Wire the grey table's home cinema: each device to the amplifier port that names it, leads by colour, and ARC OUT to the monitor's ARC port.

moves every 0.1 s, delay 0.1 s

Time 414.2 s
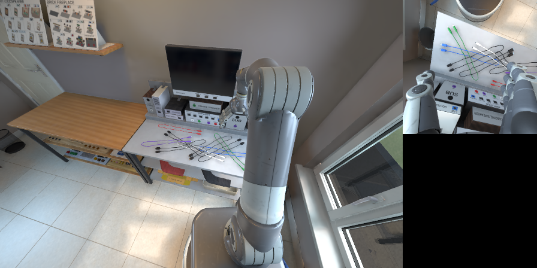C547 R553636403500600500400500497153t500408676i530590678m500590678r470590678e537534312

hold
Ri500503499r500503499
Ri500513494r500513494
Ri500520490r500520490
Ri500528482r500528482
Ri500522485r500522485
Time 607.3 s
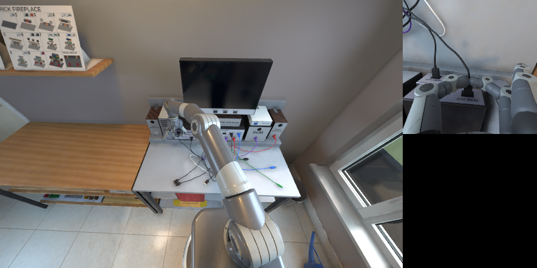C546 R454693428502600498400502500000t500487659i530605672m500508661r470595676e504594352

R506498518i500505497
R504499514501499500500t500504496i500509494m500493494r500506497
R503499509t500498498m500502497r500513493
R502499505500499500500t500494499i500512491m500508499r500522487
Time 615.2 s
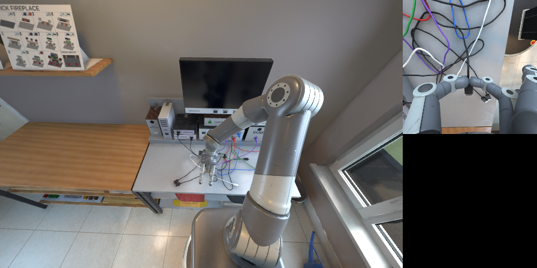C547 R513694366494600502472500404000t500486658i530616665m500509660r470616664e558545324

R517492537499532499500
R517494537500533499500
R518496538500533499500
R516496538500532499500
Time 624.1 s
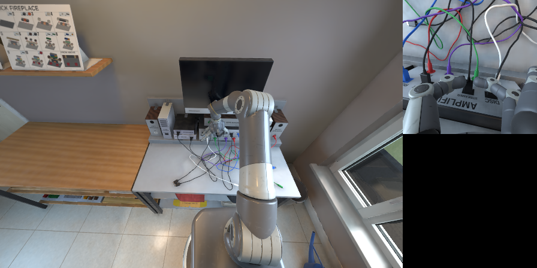C547 R532690422514599504401514499016t500479657i530624658m500518660r470618662e543563342

R490480468499486501500t500497500
R481488462499478502500t500501500r500504496
R472497461499472502500t500502500r500503497
R467502461499469502500
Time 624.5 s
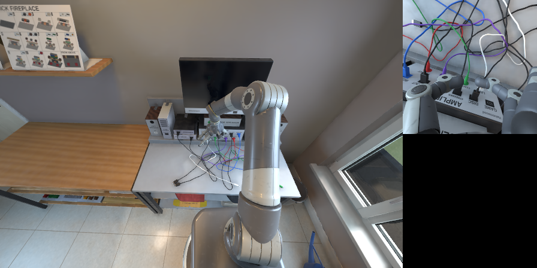C547 R524685407509599507406511468021t500477658i530625657m500521660r470623658e545551333

R465504462499469503500
R465506464499469503500
R465507466498468503500
R464508466498468503500
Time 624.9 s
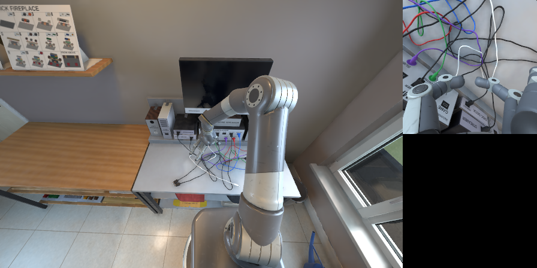C547 R508687391502600509432507427020t500477658i530625657m500521660r470625657e545547328

R464508467498468502500
R464509467497468502500
R464510468497468502500
R463511468497468502500
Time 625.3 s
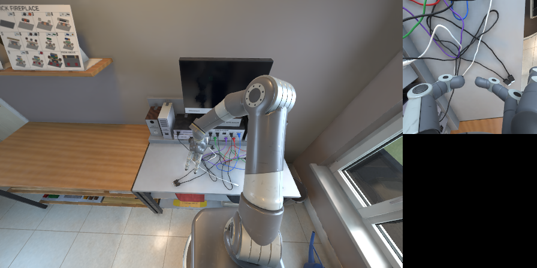C547 R491691376496600505476503403020t500477658i530625657m500521660r470625657e544548330

R463511469498468502500
R463513469497468501500
R462514469497469501500
R464515471498471501500
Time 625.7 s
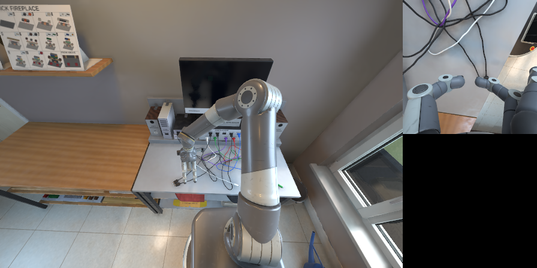C547 R474697362493600498525499403020t500477658i530625657m500521660r470625657e538554336

R468515474498472500500
R478515482498479500500
R488514491499486500500
R496512497500493500500
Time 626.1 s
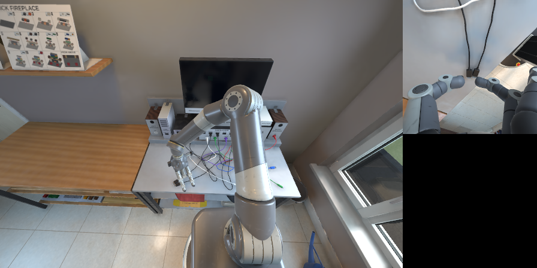C547 R464703354495600493556497417020t500477658i530625657m500521660r470625657e531561341

R500510499
R500506500
hold
hold
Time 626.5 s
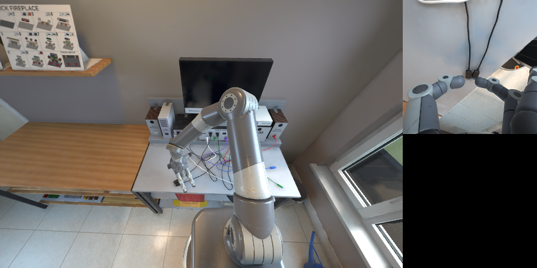C547 R464706354495600494557497418020t500477658i530625657m500521660r470625657e530563342

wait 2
R499511499499498500500t500501499m500498499
R498523498498496499500t500505498i500496504m500492497r500496504
R497531498498495498500t500501499i500500501m500497499r500500501
R496532498498495498500t500506498i500495504m500491496r500495504
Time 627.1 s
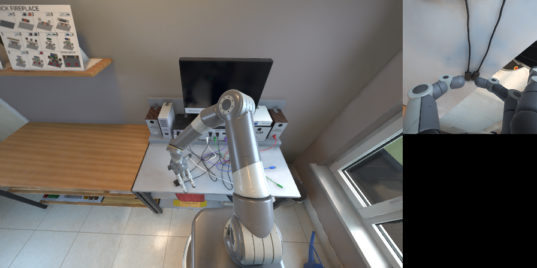C547 R463713353497600491560495420015t500479657i530624658m500517658r470624658e527570346

R498527498499497499500t500500501i500501499m500500501r500501499
R499521499500498500500t500505498i500499501m500492497r500499501
R498514498t500499501i500503497m500504503r500503497
R496508496t500499501i500505496r500505496
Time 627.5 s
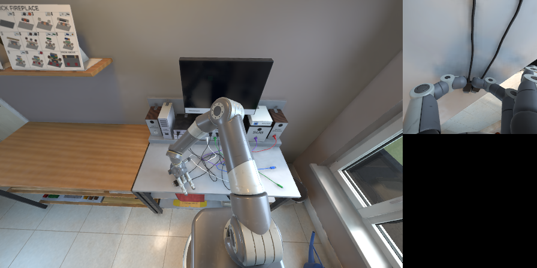C547 R462724353498599489564493423007t500482656i530620661m500512657r470620661e522578350

Ri500505496
Ri500505496
R501500500r500504496
Rt500506500i500501499m500496500
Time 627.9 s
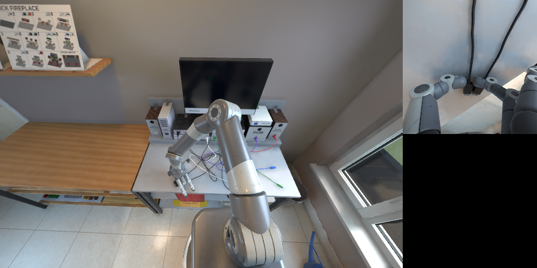C547 R461726352498599490564493423013t500481657i530624658m500517660r470622659e521578350

Rr500502498
Rt500505500m500495500
Rt500504500m500495500
Rt500503500m500495500
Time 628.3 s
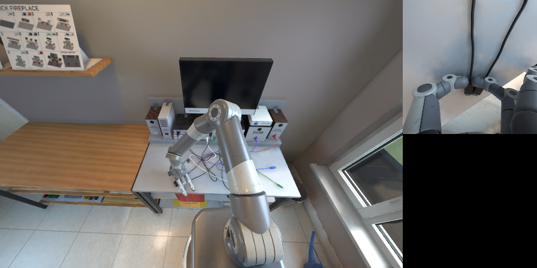C547 R461726352498599490564493423004t500486657i530623659m500513660r470621660e521578350

Rt500503500m500495500
Rt500499500m500499500
Rt500503497i500500499m500493495r500502498
Rt500508494i500497503m500486490r500498501
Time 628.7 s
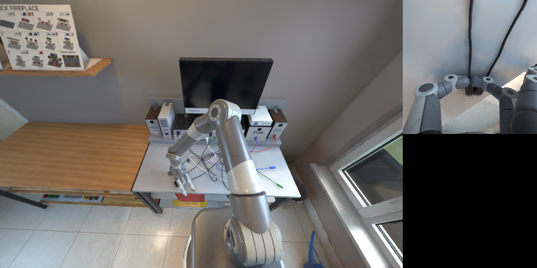C547 R461726352498599490564493423000t500487658i530623659m500510660r470621660e521578350

Rt500512492i500493506m500481487r500494505
Rt500512493i500492506m500481488r500493506
Ri500492506r500494504
Ri500493505r500495503
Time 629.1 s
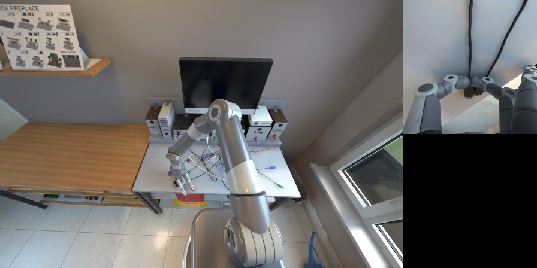C547 R461726352498599490564493423000t500488657i530614666m500509659r470614666e521578350

Rt500512493i500493505r500496503
Ri500494504m500480487r500493504
hold
Ri500498501r500497502
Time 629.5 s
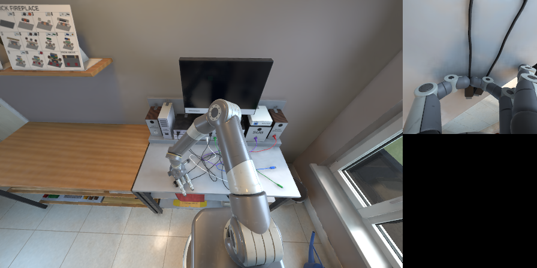C547 R461726352499599490564493423000t500488657i530609670m500509660r470607671e521578350

R499497500t500513492i500498501r500496502
R499492500i500497502r500496502
R501485501500502500500i500496503r500498501
R502479502500505500500i500496502r500497501
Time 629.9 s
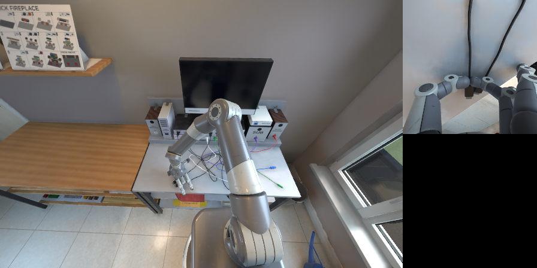C547 R461723352499599490564493423000t500488658i530607671m500509660r470601674e523576348

R502477504501511501500i500499500r500497501e512483493
R503478508502520501500i500502499e511481491
R505479511503527501500i500498501r500496501e508479489
R504480512503529501500e505478487
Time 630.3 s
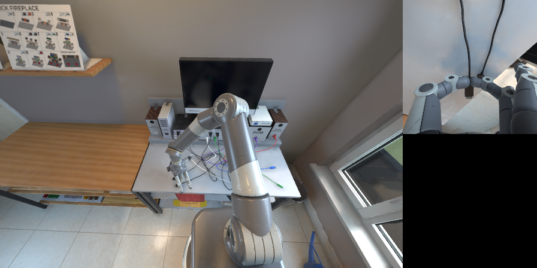C547 R462713355495600493544496410000t500488658i530606671m500509660r470598675e527567344

R507478511502529500500i500501499r500497501e504477485
R512475512501530500500
R519475517501531500500
R525479525500531499500
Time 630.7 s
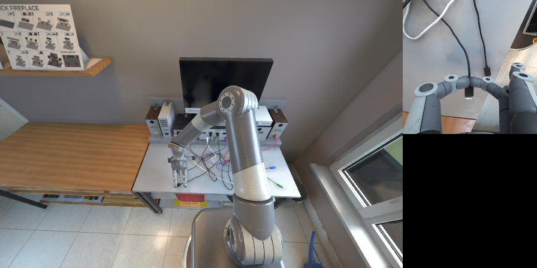C547 R467703360493600499499499400000t500488658i530601674m500509660r470595676e530556337

R528483532499532498500
R529487535499532499500
R529490536500532499500
R528491536500532498500
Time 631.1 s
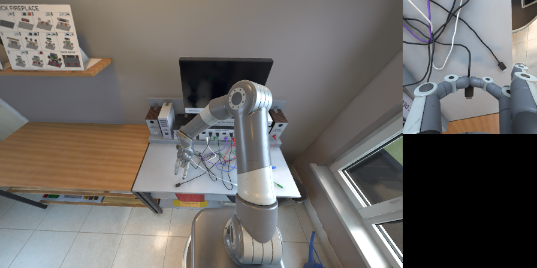C547 R479696374494600501451499413000t500488658i530603674m500509660r470594676e536553334

R527492537499531498500
R527493538499531499500
R527494539500532499500
R527495540500532499500
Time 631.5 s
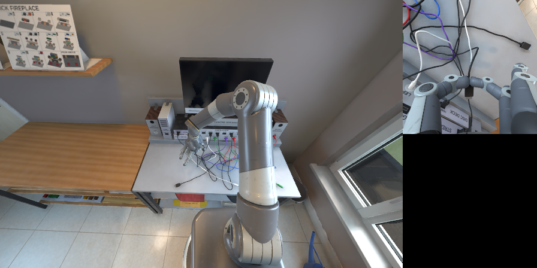C547 R492692391497600502415499447000t500488658i530603674m500509660r470594676e538554336

R525497540500530499500
R524499540500528499500
R518500535500524499500
R510502527500516500500
